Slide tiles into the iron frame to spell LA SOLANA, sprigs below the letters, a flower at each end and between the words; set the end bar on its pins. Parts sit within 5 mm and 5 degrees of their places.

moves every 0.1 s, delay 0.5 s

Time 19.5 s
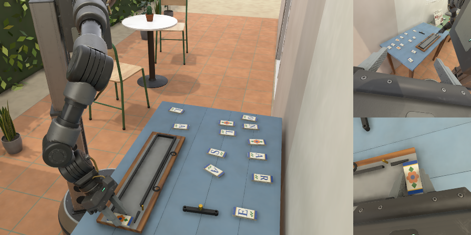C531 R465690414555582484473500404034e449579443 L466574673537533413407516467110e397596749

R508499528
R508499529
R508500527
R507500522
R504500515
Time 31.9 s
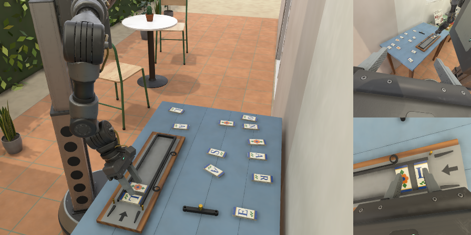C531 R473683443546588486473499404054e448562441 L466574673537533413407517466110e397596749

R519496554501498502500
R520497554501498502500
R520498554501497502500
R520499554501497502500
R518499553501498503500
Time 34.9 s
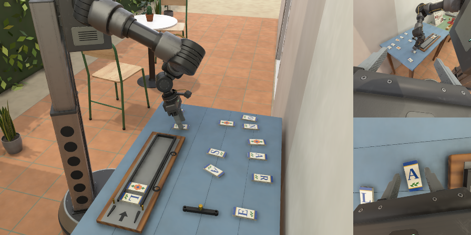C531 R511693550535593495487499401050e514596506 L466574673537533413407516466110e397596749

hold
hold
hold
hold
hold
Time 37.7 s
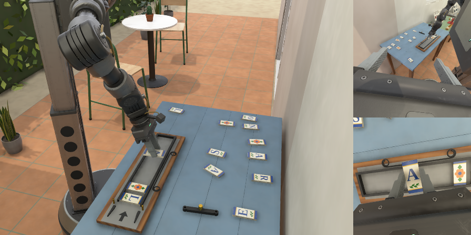C531 R486677476535593492480500402034e446562441 L466574673537533413407517466110e397596749

R481504446500502500500e494496500
R481506445499502500500e497501500
R481507446499502500500e504505500
R483510450e515509500
R485511458500501500500e525514500
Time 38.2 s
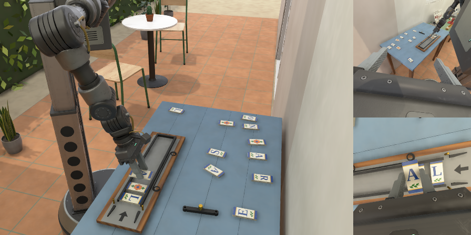C531 R477678448535593491476500403034e433554440 L466574673537533413407517466110e397596749

R491512472e526518500
R495512484e523517501
R498508494
hold
hold
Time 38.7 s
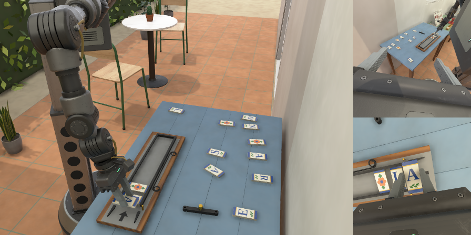C531 R467681421534593490474500404034e434555440 L466574673537533413407517466110e397596749

hold
hold
R499505500
R499510500
R499512501
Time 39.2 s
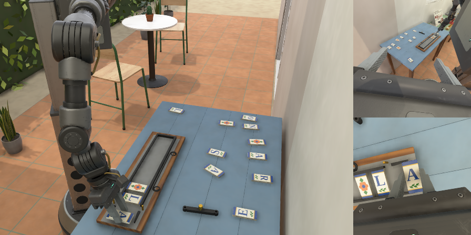C531 R465686413534593490473500404034e443561440 L466574673537533413407516466110e397596749

R500511502
R501507503
R501505505500500500510
R501502508500500500508
R503500512
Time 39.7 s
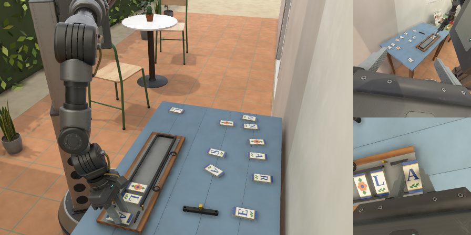C531 R465687413534593490473500404034e445563441 L466574673537533413407517466110e397596749

R505499517e498492499 Le500501500
R507499522e498492499
R507499526e500492499
R509499528500500500500e500493499
R508500528e502496500
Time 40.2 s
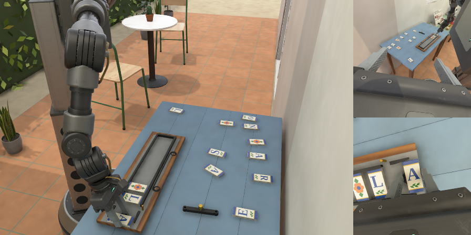C531 R465691415534593490473500404044e448567441 L466574673537533413407517466110e397596749

R508500527
R507500522
R505500515
R502500508
hold
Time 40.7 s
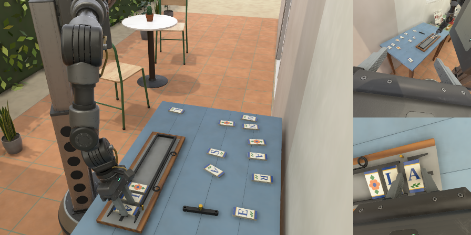C531 R468691426534593490473500404042e447563441 L466574673537533413407516466110e397596749

hold
hold
R500493500
R502486503
R510481513
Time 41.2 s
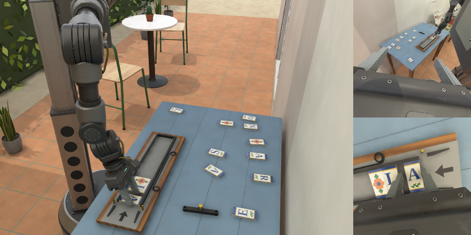C531 R471691436534593490473499404042e448563441 L466574673537533413407516466110e397596749

R520481526500500500514
R529483537
R535487544500500499500
R538490547500499499500
R538493547500499499500
R537494546499499498500
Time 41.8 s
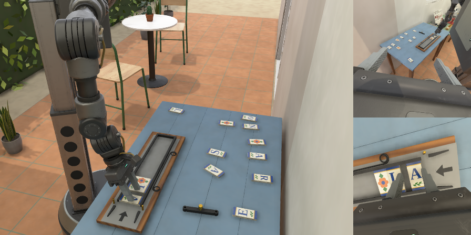C531 R472686437534593490473500404042e445558441 L466574673537533413407517466110e397596749

R537495547499499498500
R537496548500499498500
R538497549500499498500
R538497547500499498500
R538498547499499498500
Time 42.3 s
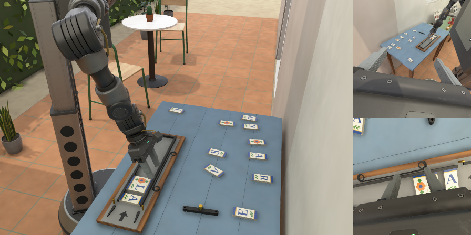C531 R488680459535593490474500404056e446558441 L466574673537533413407516466110e397596749

R537498546499499498500
R538499548
R538499548500499499500
R538499548499499498500
R537500547499499498500
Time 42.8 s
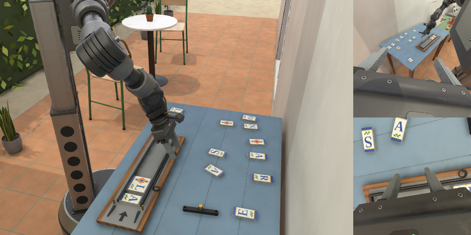C531 R507678483539591490475500403056e460570445 L466574673537533413407517466110e397596749

R537501548499499498500
R537501547
R537501547500499498500
R537502547500499498500
R537503547499499498500
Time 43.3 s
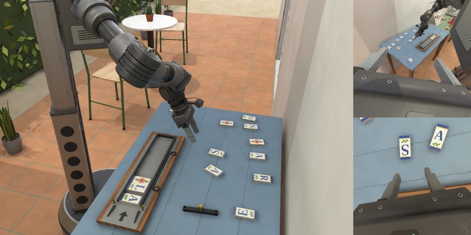C531 R525677506542590490477500403056e481584458 L466574673537533413407516466110e397596749

R537505547499499498500
R536505547
R533507544500500498500
R529508537
R521510526
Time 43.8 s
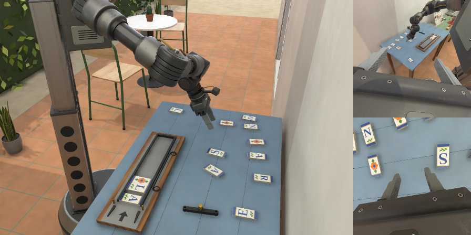C531 R544678530545589490479500402056e500593479 L466574673537533413407516466110e397596749

R512509515
R505506506
hold
hold
hold
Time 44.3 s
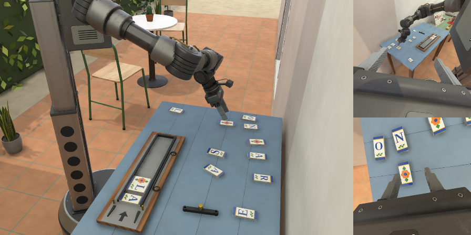C531 R561681553547588490479500402056e511598503 L466574674537533413407516466110e397596749

hold
R499509500
R499518500
R499524500500499500500
R499524500500499500494
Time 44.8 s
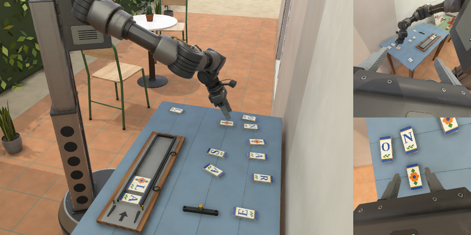C531 R564684557547587490479500402056e512599508 L466574673537533413407517466110e397596749

R499518500
R499512500
hold
hold
hold
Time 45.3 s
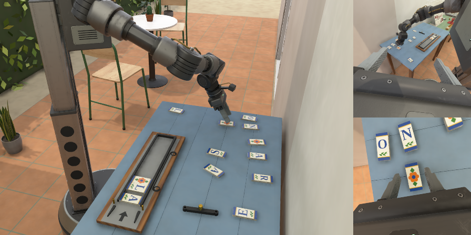C531 R564690557547587490479500402056e511602509 L466574673537533413407516466110e397596749

R500500500500500500470
hold
hold
hold
hold
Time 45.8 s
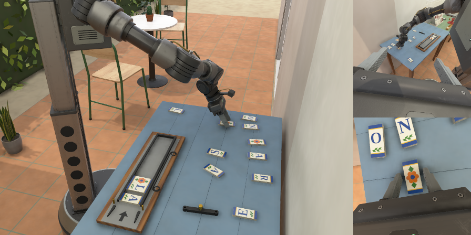C531 R564695557547587490480500402050e510605510 L466574673537533413407516466110e397596749

hold
R500493500
R498486498e504492494
R492478488
R483475476
R475476463
R469482455500501500500
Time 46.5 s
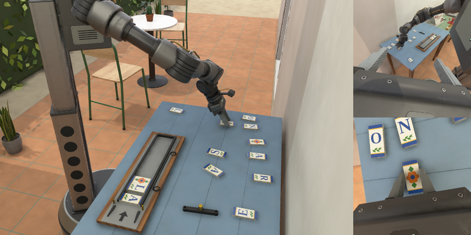C531 R564695557547588490480500402034e510605510 L466574673537533413407516466110e397596749

R465487451
R465490451
R465492451
R465493451500501500500
R465494450
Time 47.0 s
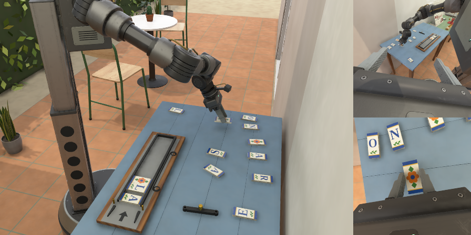C531 R556684546548587490480500402034e509599499 L466574674537533413407516466110e397596749

R465495451500501500500
R465496451
R464496451500501500500
R465496451
R465497451
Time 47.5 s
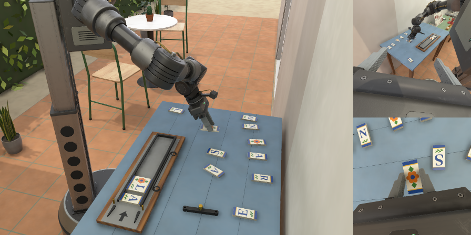C531 R539680522548587490479500402034e496593474 L466574674537533413407516467110e397596749

R465498452
R466498451501501500500
R465498450
R466499451500501500500
R465500452
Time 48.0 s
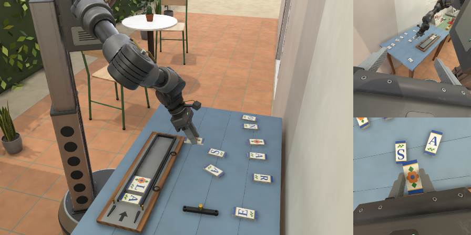C531 R522678497547587489477500403034e474582453 L466574673537533413407516467110e397596749

R465500451500501500500
R466501451e478479495
R465501451500501500500
R465502451
R464503450500501500500
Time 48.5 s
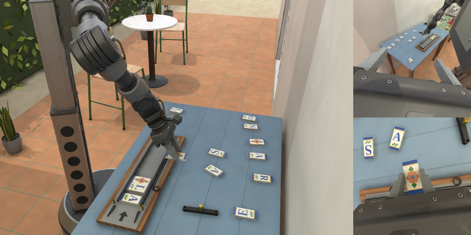C531 R505677472547587488476500403034e455567443 L466574673537533413407516467110e397596749

R466504452
R466504451499501500500
R466506452499501500500
R466508452
R468510456e513523501 Le500500500
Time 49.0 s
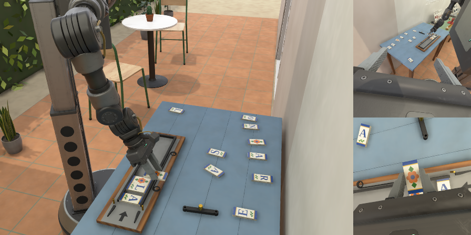C531 R488678448547588488475500403034e445556441 L466574673537533413407517467110e397596749

R473511462e513528502
R481512474500501500500
R490511484
R495507494
hold
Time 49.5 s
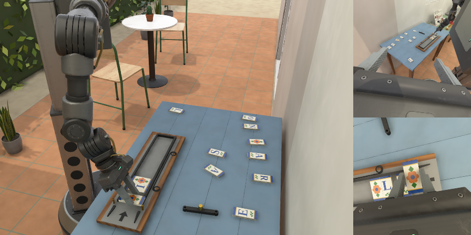C531 R471681423547587487474500403034e445558441 L466574673537533413407517466110e397596749

R499500500
hold
hold
R501505500
R501510501
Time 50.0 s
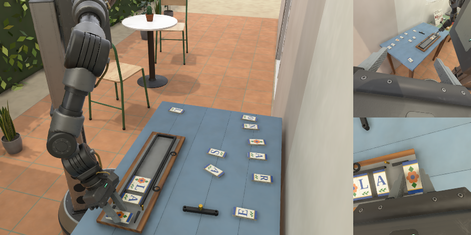C531 R464686413547587487473500404034e449569442 L466574673537533413407516466110e397596749

R501512502
R501510501
R501507503
R501504504499500500510
R502501508500500500508
R503501513
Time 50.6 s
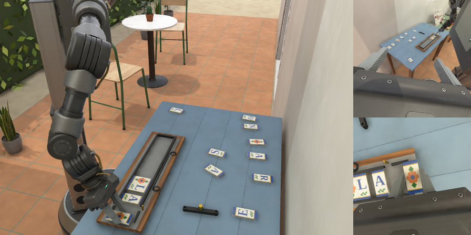C531 R464688413547587487473500404034e449571442 L466574673537533413407517466110e397596749

R505500517500500500500
R507499521
R508499526
R508499528
R509500529
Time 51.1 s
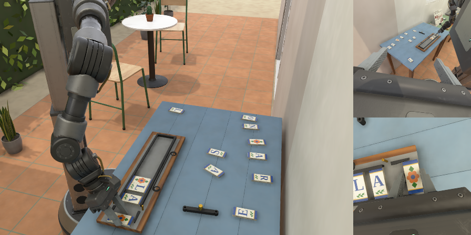C531 R465691415547587487473500404043e450574442 L466574673537533413407517466110e397596749

R508500527
R507500522
R504500515
R502500508
hold
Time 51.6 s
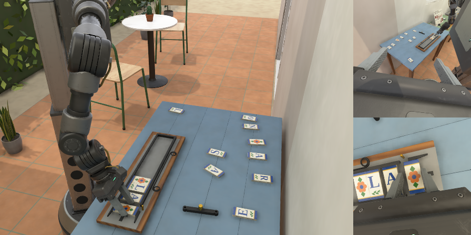C531 R468691426547587486473500404042e450570442 L466574673537533413407516466110e397596749

hold
hold
R500493500
R502486502
R511480510
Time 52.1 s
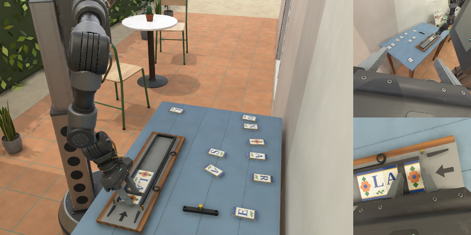C531 R471691436547587486473500404042e450568442 L466574673537533413407516466110e397596749

R522478519500500500514
R534480529500501501500
R541485534501502502500
R545489537501502502500
R545492537501502502500
R544494538501503503500
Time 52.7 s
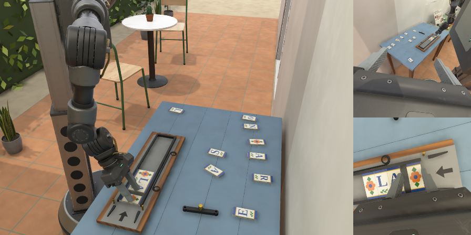C531 R472686437547587487473500404042e449564441 L466574673537533413407517466110e397596749

R545496538501503503500
R544497538501502503500
R544498537501502502500
R545498538501503502500
R544500537501503503500
